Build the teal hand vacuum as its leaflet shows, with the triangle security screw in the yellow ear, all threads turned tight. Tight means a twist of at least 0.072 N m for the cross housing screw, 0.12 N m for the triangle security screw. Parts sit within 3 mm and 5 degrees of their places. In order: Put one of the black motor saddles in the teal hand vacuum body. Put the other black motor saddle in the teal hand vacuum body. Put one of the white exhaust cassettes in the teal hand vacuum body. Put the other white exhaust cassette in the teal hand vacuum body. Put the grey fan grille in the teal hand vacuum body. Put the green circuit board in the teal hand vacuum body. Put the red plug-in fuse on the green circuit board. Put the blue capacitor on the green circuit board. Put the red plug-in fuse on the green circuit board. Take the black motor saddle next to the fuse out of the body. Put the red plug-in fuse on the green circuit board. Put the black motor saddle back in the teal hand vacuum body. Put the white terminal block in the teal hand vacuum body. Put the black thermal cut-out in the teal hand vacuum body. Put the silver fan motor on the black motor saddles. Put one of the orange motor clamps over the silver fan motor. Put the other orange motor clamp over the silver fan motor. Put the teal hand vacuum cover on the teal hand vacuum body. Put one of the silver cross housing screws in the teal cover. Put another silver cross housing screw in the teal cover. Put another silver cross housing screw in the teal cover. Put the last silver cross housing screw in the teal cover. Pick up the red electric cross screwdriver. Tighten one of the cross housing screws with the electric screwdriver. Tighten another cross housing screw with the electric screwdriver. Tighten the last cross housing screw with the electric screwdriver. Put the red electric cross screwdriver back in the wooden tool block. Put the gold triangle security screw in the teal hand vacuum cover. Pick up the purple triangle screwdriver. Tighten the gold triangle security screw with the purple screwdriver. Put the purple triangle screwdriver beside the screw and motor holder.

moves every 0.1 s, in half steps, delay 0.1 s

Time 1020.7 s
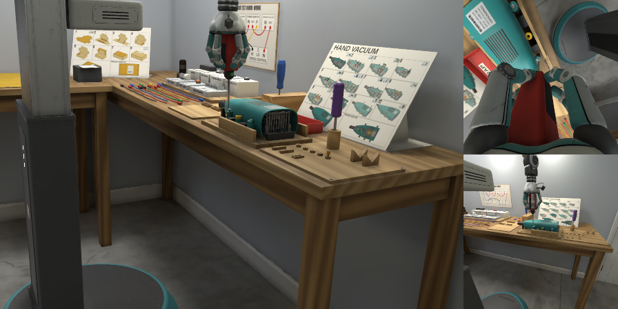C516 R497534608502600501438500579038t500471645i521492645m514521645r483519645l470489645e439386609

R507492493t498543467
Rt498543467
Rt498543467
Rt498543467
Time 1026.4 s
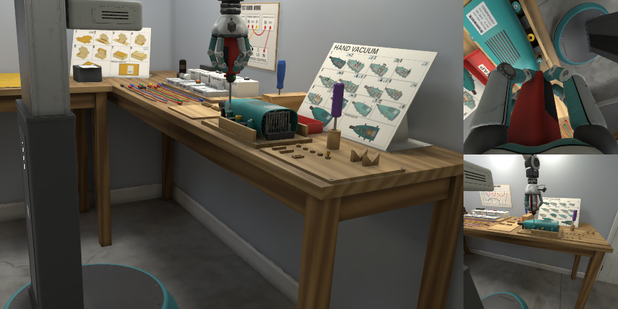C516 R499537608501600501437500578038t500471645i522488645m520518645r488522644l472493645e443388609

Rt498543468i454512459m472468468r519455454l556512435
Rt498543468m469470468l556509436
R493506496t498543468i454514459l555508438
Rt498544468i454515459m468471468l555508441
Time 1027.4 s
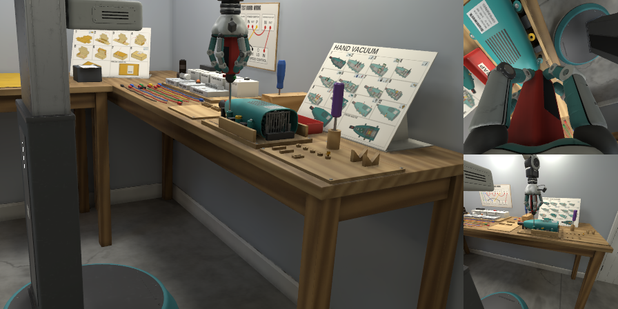C516 R499537608502600501436500577038t500470645i523487645m522517645r490522644l473493645e443388609

Rt498544468i454516459
Rt498544468i454517459m464473467l555504446
Rt499544467m464473466
Rt499544467l555504446
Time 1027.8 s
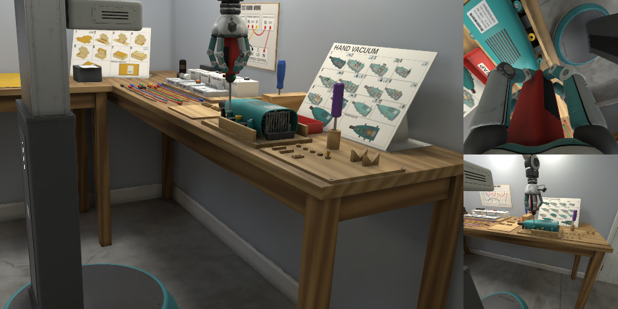C516 R499537608502600501436501577038t500470645i523488645m521517645r490521644l473493645e443388609

Rt499544467m463473466l555503446
Rt499544467
Rt499544467i455517458l555503447
R498502496500504500500t499544467
R498498496500502500500t499544467m463473465l555502447
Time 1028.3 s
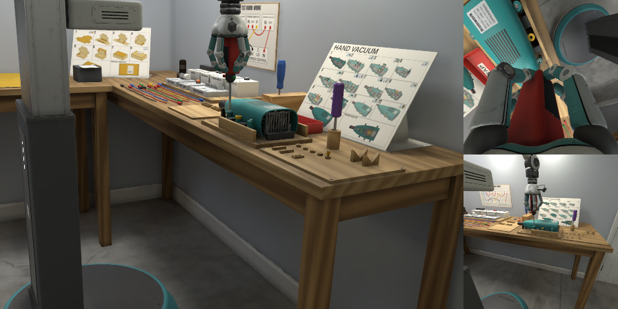C516 R499537608501600501436501577038t500470645i523488645m520518645r489521644l473492645e443388609

R498494496500498500500
R498494496500496500500
R498492496501494498500
R499492497501492498500
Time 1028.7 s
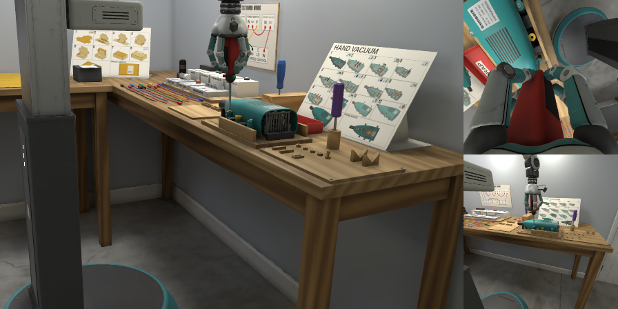C516 R499537608501600500431500573038t500470645i523490645m518519645r487520644l472490645e443388609

R498494499500492500500t499544467m465472465l555506447
R498494499500490500500
R498494499501490498500t499544467i455514459l555509446
R498494499501490498500t499544467l555511446
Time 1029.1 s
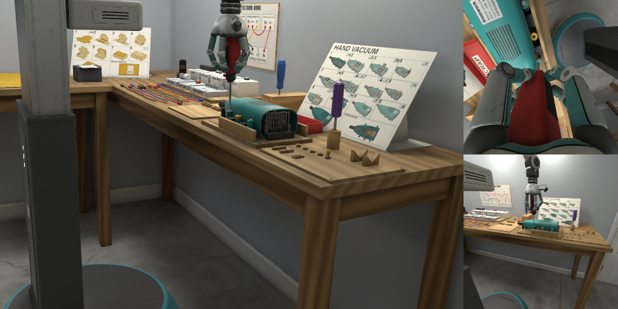C516 R498536607500600500424500565037t500470645i522491645m515521645r484518645l472487646e443388609

R498494499501490498500t499544467m469470466r523459455
R498494499501490498500t499544467i456511460m471470466l556513446
R498494499501490498500t499544467m472469467r526460455l556514446
R498494499501490498500t498544467i456509460m474469467l556516446
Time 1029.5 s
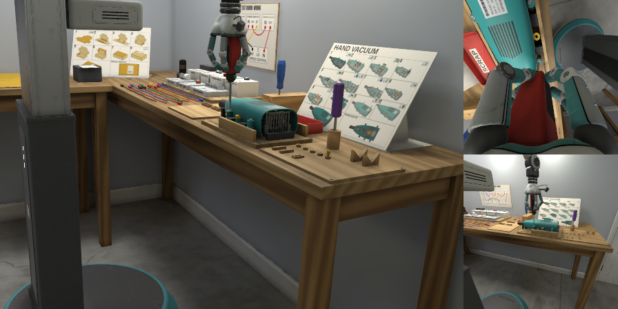C516 R498536607501600500418500558038t500470645i521493645m511522645r481517645l471485646e442388609

R498494499501488498500t498544467m475468468l556517446
R498494499503488499500t498544467i457507461m477468468r528461456l556518446
R498496499503490499500t498544467i457506461r529462456l556519446
R498496499501492498500t498544467m479467469l555520446
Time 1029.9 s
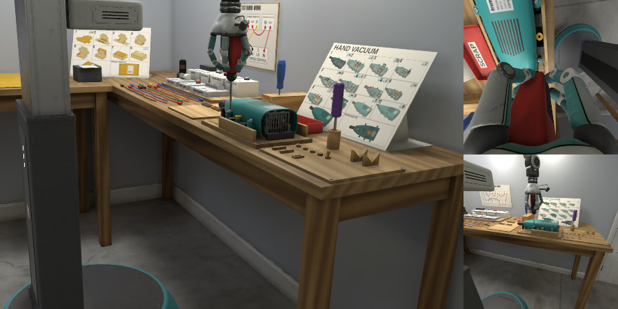C516 R498536607501600501413500550038t500470645i520494645m509522645r479516644l470484646e442388609

R498494499t498544467i457505461r530462456
R497490498500498500500t498544467m479467469l555520446
R497490498t498544467i456504461m479467469r530462456l555520446
R498490499t498544467m480466469
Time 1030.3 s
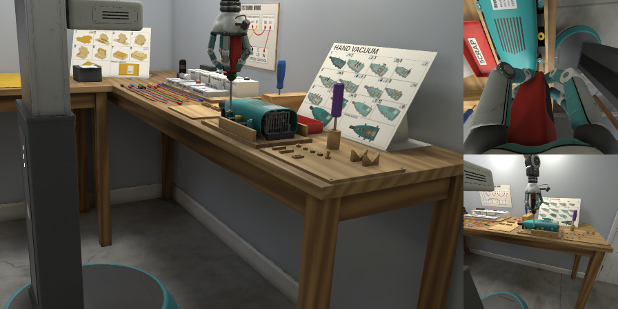C516 R498535607501600501412500547038t500470645i520494645m510522645r480516645l470485646e441387609

Rt498544466l555521445
Rt498544466
Rt498544467i456504460m480466469r530462456
Rt498544467
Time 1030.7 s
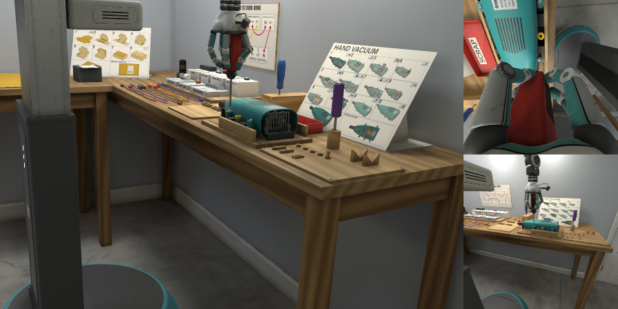C516 R498534607501600501412500547038t500470645i520494645m511522645r480517645l470486646e441387609

R498490499500502500500t498544467m480465469
R502472501500506500500t498544467l555521446
R510454506500510500500t498544467i455504460m480465468
R526446516500516500500t498544467r529462456l555521445
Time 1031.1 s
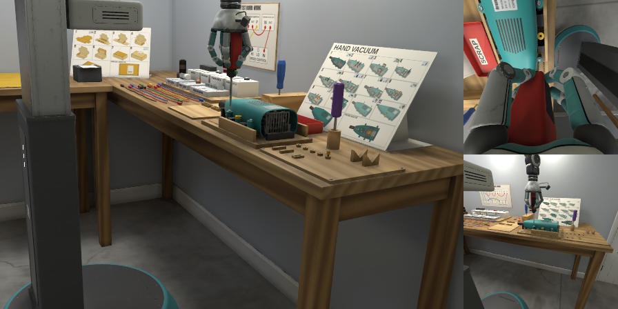C516 R499531607501600501413500550037t500470645i520493645m511521645r480517645l470486646e437385609

R546450528500522500500t498544467m480465468
R567468539500528500500t498544467l555522444
R579490544500530500500t498544467m481464468
R575510542502528501500t498544467i455505459
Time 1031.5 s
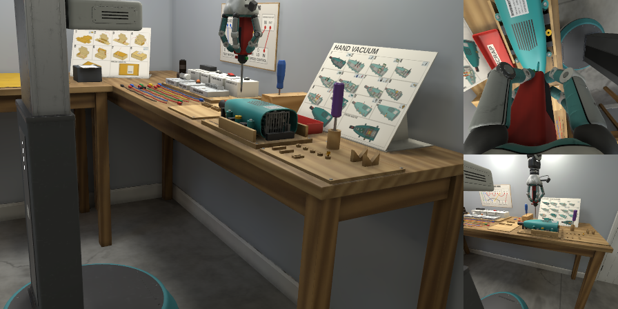C516 R511523614501600500424501565037t500470645i520493645m512521645r481517645l470487646e441387612

R564522537503524499500t498544467l555521442
R549528528501520498500t498544467l555521441
R532528517499514497500t498544467
R517526510501510498500t498544467l555521442
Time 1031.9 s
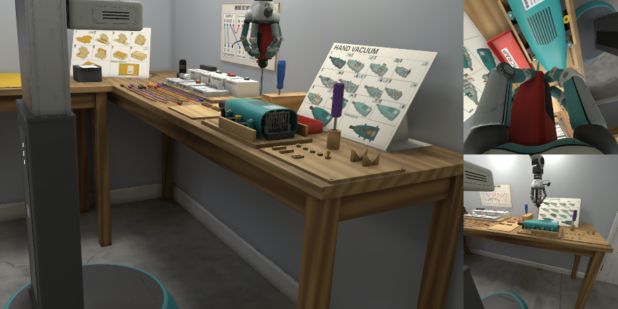C516 R524528622501600501436500577037t500470645i520492645m513521645r481518645l470487646e452394615

R507520504501506498500t498544467
R503510499t498544466
Rt498544467
Rt498544467m481464468
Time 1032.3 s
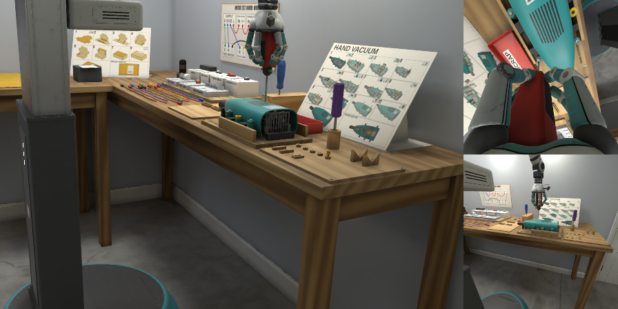C516 R526533623501600501439500579037t500470645i520492645m513521645r482518645l470487646e455396615

Rt498544467l555522442
R496500500t498544466l555522441
R496512500t498545466l555521439
R496518500t498545466l556521438
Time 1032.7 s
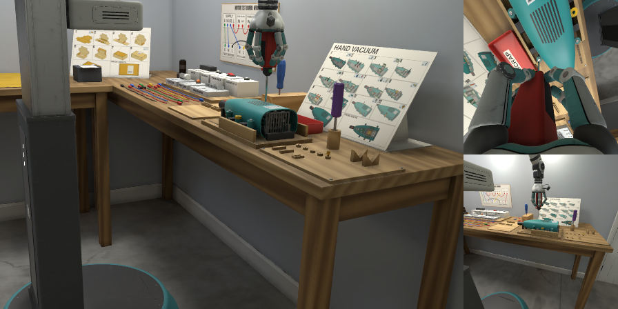C516 R526533623501600501439500579037t500470645i521492645m514520645r483518645l470488646e456396616

R498516499t498545466m479464467
R498510499t498545466
R496510500t498544466
Rt498544467
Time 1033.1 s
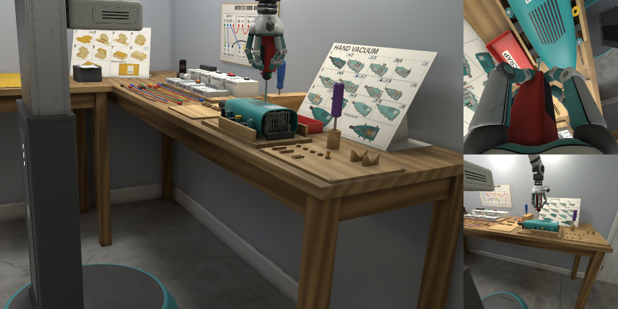C516 R526536623502600501439501579037t500470645i521491645m515520645r483519645l470489645e457397616

Rt498544467l555520439
Rt498544467m479465468
R497508498t498544467
Rt498544467
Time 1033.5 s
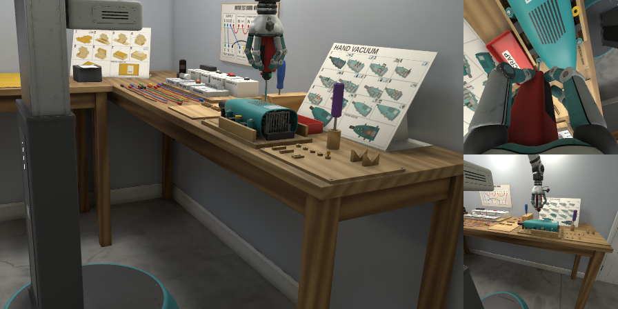C516 R526536623502600500439501579037t500470645i521491645m515520645r483519645l470489645e457397616

Rt498544467
Rt498544467r525460457
Rt498544467
Rt498544467
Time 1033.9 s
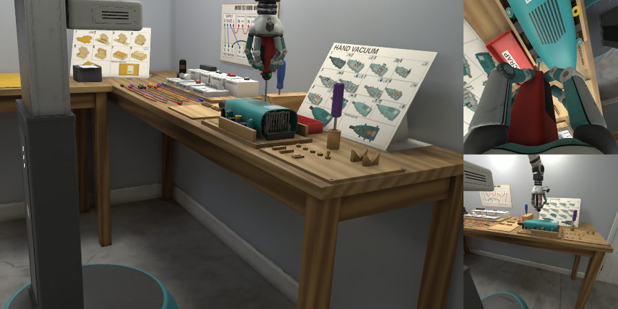C516 R526536623502600500439501579037t500470645i521491645m515520645r483519645l470489645e457397616

Rt498544467l555519440
Rt498544467
Rt498544467
Rt498544467
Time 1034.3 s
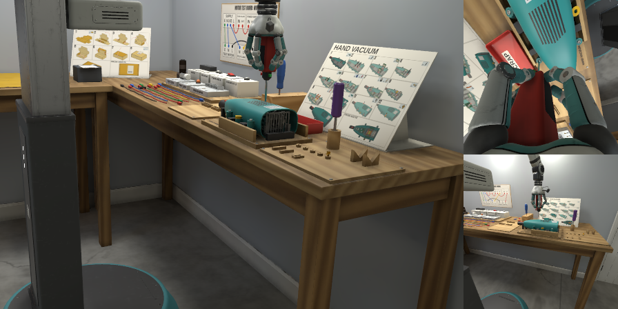C516 R526536623502600500439501579037t500470645i521491645m515520645r483519645l470488645e457397616

Rt498544467
Rt498544467
Rt498544467
Rt498544467
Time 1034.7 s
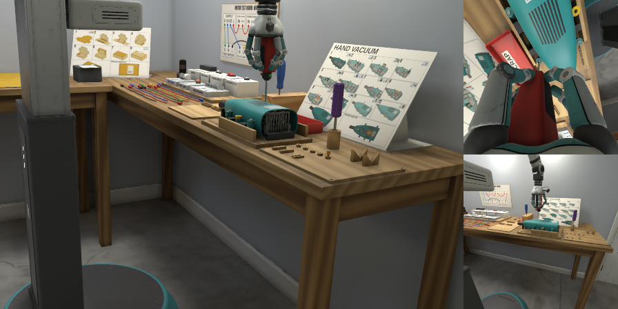C516 R526536623502600500439501579037t500470645i521491645m514520645r483519645l470488645e457398616

Rt498544467
R497506498t498544467
R497508498t498544467
Rt498544467
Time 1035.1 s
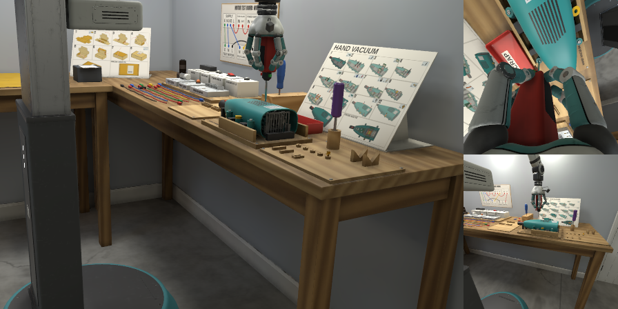C516 R526536623502600501438501579037t500470645i521491645m514520645r483519645l470488645e457398616

Rt498544467i455507459m480465469r524459457
Rt498544467
Rt498544467
Rt498544467l555520441
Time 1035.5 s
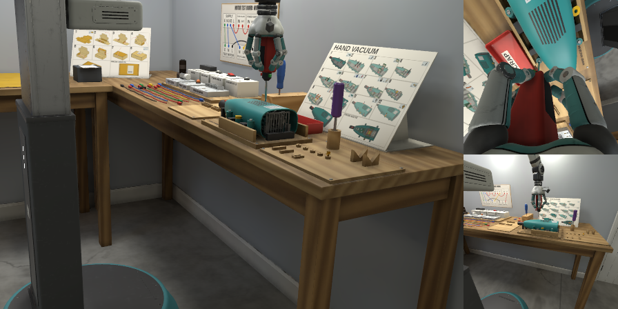C516 R526536623502600501439501579037t500470645i521491645m514520645r483518645l470488645e457398616

Rt498544467
Rt498544467l555520440
Rt498544467
R496508500t498544467
